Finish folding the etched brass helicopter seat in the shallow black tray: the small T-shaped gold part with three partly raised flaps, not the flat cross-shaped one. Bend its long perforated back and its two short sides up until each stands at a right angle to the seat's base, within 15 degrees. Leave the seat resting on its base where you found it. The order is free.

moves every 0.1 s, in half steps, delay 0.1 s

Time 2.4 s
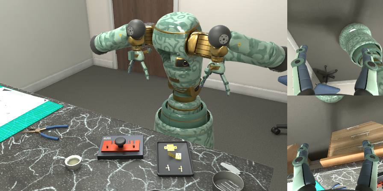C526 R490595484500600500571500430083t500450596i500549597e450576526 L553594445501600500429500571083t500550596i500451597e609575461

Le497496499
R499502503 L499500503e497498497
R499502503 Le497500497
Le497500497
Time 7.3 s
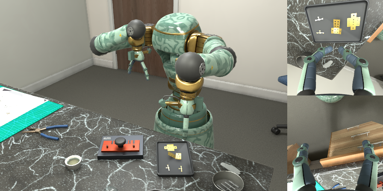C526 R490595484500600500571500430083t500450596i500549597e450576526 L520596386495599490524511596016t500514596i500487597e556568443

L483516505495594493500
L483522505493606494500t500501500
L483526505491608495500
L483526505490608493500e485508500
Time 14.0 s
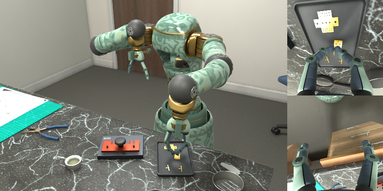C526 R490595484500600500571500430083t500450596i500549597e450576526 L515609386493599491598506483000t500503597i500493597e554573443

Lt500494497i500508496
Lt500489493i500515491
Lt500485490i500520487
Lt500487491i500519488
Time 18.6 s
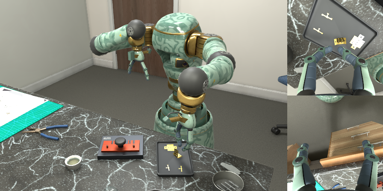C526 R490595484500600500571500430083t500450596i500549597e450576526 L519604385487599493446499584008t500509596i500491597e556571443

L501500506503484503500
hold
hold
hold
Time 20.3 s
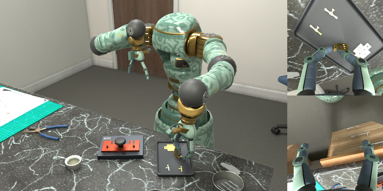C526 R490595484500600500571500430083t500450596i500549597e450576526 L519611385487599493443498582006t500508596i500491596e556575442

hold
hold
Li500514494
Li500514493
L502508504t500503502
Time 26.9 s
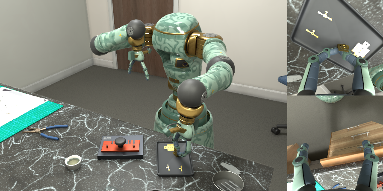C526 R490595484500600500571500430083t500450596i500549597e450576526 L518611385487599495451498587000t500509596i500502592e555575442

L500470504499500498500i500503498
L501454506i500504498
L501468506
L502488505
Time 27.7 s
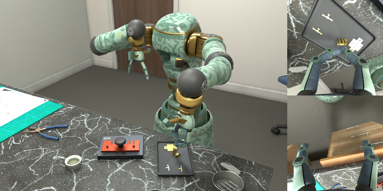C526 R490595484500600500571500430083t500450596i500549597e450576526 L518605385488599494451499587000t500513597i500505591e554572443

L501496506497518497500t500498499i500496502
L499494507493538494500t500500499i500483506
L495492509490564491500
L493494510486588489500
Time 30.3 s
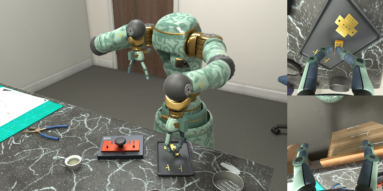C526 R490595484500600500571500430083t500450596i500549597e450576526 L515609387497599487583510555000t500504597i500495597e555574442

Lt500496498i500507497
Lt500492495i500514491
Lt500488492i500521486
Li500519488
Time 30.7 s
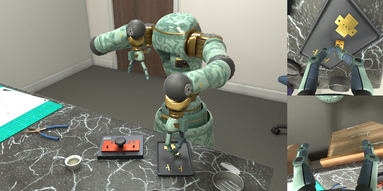C526 R490595484500600500571500430083t500450596i500549597e450576526 L515609387497599487583510555000t500503596i500497596e555574442

Lt500488493
L502494504499504503500
L502492504499510503500
L502492504500526500500
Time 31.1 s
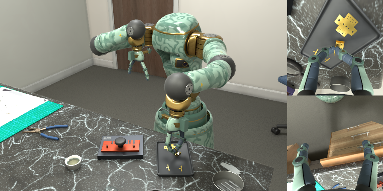C526 R490595484500600500571500430083t500450596i500549597e450576526 L515609387496599486585511552000t500503595i500497596e556574442

L502494504499544498500
L501496502499558498500
L503498501500566500500
L503500503498566501500
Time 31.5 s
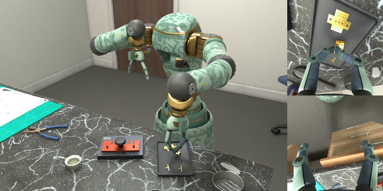C526 R490595484500600500571500430083t500450596i500549597e450576526 L515608387491599489599510513000t500503595i500497596e556574442

L503500503498558501500
L503502503500536500500
L502502504500516500500
L502500504500506500500
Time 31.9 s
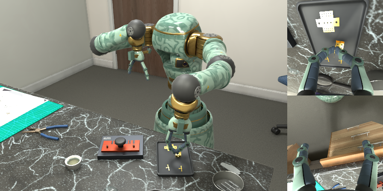C526 R490595484500600500571500430083t500450596i500549597e450576526 L515609386488599492598511484000t500503595i500497596e555575442

L502500505
L501500506
hold
hold
hold
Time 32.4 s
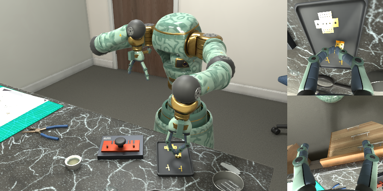C526 R490595484500600500571500430083t500450596i500549597e450576526 L515609386488599492598511483000t500503596i500497596e556575442

Lt500494497i500510495
Lt500501500i500501500
Lt500502500i500498500
L502498504t500504500i500496500
hold
Li500497500
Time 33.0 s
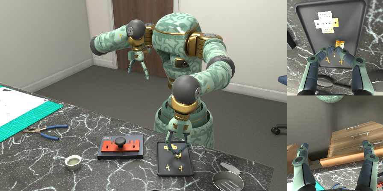C526 R490595484500600500571500430083t500450596i500549597e450576526 L515610386488599492598511483002t500507596i500494597e555575442

hold
Lt500501500i500498500
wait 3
L502494505t500501500
L502488505
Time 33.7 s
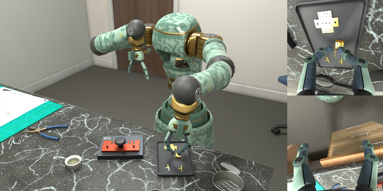C526 R490595484500600500571500430083t500450596i500549597e450576526 L515609386488599492598510483007t500509596i500491597e556575442

L502482505
L502478504
L502476504
L501478506497512499500
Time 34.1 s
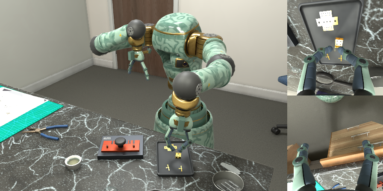C526 R490595484500600500571500430083t500450596i500549597e450576526 L516606386488599492598511483008t500510596i500491597e555573443

L503486507496530495500
L503492507494554492500
L504494509493584488500e487488501
L505496511494602485500
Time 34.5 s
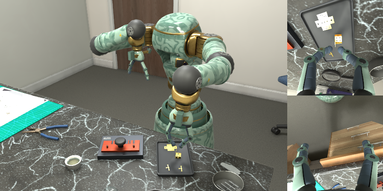C526 R490595484500600500571500430083t500450596i500549597e450576526 L516603387490599493588505453008t500510596i500491597e554571443

L507498510494606485500
L505500511496608486500
L505500511496608486500
L505502511497594488500
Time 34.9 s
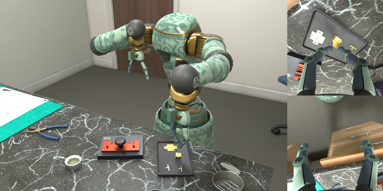C526 R490595484500600500571500430083t500450596i500549597e450576526 L517603388497600495515496401008t500510596i500491597e553571443

L506502508499568492500
L502502505500540496500
L501500506
L501498506500504500500
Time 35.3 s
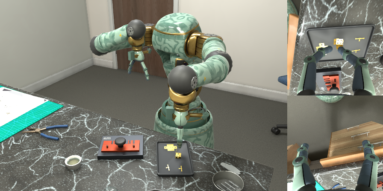C526 R490595484500600500571500430083t500450596i500549597e450576526 L518604388499600496481496402008t500510596i500491597e553571443

hold
hold
L502506505502496499500
L502514505504494498500
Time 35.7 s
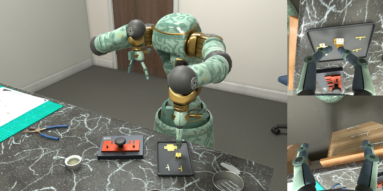C526 R490595484500600500571500430083t500450596i500549597e450576526 L518604389499600496481496402008t500510596i500491597e553571443

L502518505
L501520506
L500516504
L502512504
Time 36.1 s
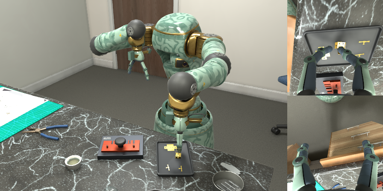C526 R490595484500600500571500430083t500450596i500549597e450576526 L518609389500600498483498401008t500510596i500491597e552573443

L502508505
L502506505
L501506506
L500506504
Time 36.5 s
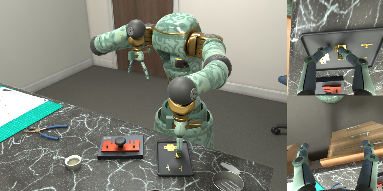C526 R490595484500600500571500430083t500450596i500549597e450576526 L518611389500600498483498401008t500510596i500491596e553574443

L500508504t500500501
Li500499501
L502508504
Lt500503502i500498502
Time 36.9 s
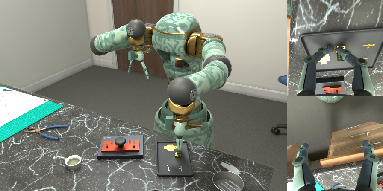C526 R490595484500600500571500430083t500450596i500549597e450576526 L518611389500600497483497401004t500507595i500492596e553575443

Lt500504502
Li500497502
Lt500505502
hold
Lt500506503i500496503
hold
Li500507498
Li500514491
hold
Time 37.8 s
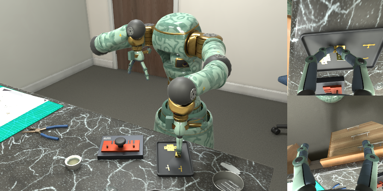C526 R490595484500600500571500430083t500450596i500549597e450576526 L518611389500600497483497401000t500507596i500497594e553575443

Lt500507503i500508495
Li500505497
Lt500505502i500507495
Li500507494
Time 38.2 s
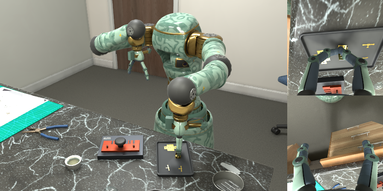C526 R490595484500600500571500430083t500450596i500549597e450576526 L518611389500600497483497402000t500509596i500502591e553575443

Li500509493
hold
hold
L503502503i500508494
L503492503
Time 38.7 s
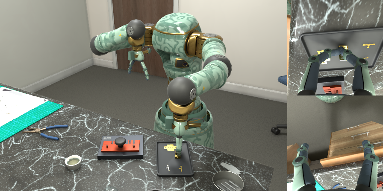C526 R490595484500600500571500430083t500450596i500549597e450576526 L518611389500600497483497402000t500511597i500505589e553574443

L502472504
L500456504
L501468506
hold
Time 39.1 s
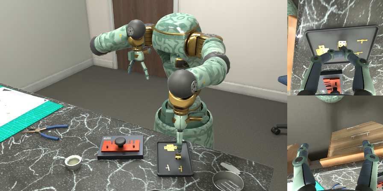C526 R490595484500600500571500430083t500450596i500549597e450576526 L518605389500600498483498401000t500514598i500509586e551571443

hold
hold
L500494504498496501500t500495498i500482511
L499492503496494502500
L500496500495496502500
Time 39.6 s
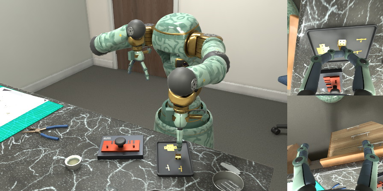C526 R490595484500600500571500430083t500450596i500549597e450576526 L518604388500600497485497401000t500512597i500502591e552571443

L500498500495496502500
hold
hold
hold
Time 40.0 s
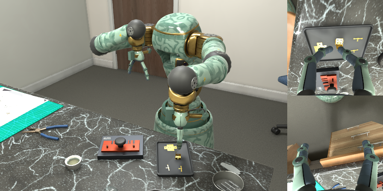C526 R490595484500600500571500430083t500450596i500549597e450576526 L517604388498600494487494401007t500510596i500491596e552571443

L501506506
L501514506503500501500
L502518505
L502520505
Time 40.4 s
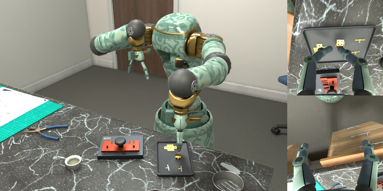C526 R490595484500600500571500430083t500450596i500549597e450576526 L517608388498600495487495401007t500509596i500491596e553573443

L502518505
L500512504
L500508504e492498501
L501506506
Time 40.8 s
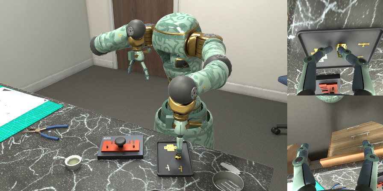C526 R490595484500600500571500430083t500450596i500549597e450576526 L517611388498600496487495401007t500509596i500491596e553574443

L502504505
L502506504
L502508504i500499501
L500508504
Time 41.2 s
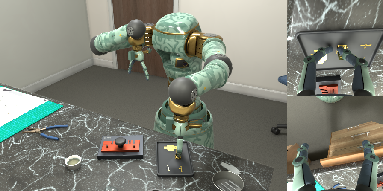C526 R490595484500600500571500430083t500450596i500549597e450576526 L518611388498600495487495401005t500508595i500492595e554574443

Lt500501501
Li500498502
Lt500502501
Lt500502502i500497503
L502508504t500503502
hold
Li500496502
L501510502i500495502
hold
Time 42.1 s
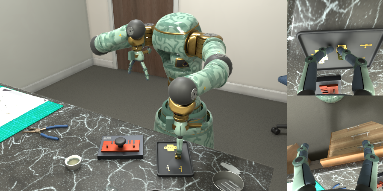C526 R490595484500600500571500430083t500450596i500549597e450576526 L518611388498600495487495401005t500508596i500493596e553574443

Lt500504502i500495503
Li500494503
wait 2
Li500501501
Li500513493
hold
Lt500503501i500510494
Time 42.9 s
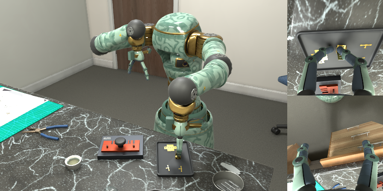C526 R490595484500600500571500430083t500450596i500549597e450576526 L517611388498600495487495401000t500508596i500500593e553574443

Li500504497
hold
Lt500504502i500503498
Li500504498
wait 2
L502500504
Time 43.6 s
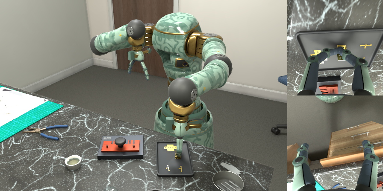C526 R490595484500600500571500430083t500450596i500549597e450576526 L517611388498600495487495401000t500508595i500501591e553574443

L502490504
L500472504i500504498
L501456506i500503498
L503466507
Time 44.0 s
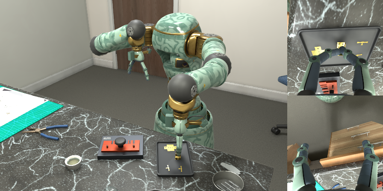C526 R490595484500600500571500430083t500450596i500549597e450576526 L517606388498600495487495401000t500512597i500504590e552571443

hold
hold
hold
L501484508t500505499i500481507
L503466512t500516499i500467508
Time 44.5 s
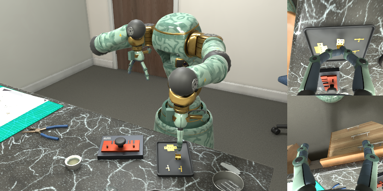C526 R490595484500600500571500430083t500450596i500549597e450576526 L518604388498600496487495401000t500512597i500505589e552570443

L505448515t500522499i500463506
L506438519
L510432526
L511434530
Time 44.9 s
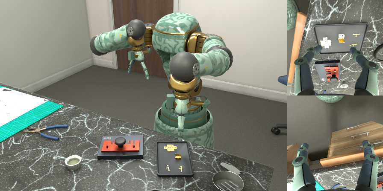C526 R490595484500600500571500430083t500450596i500549597e450576526 L518593390498600495487495401054t500534596i500468597e555565444

L514446536
L513462538t500501500
L509480525
L502492510
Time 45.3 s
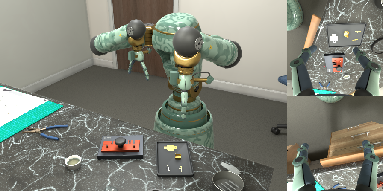C526 R490595484500600500571500430083t500450596i500549597e450576526 L521582397498600495487495401059t500535596i500465597e561563444

hold
hold
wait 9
L501498502
hold
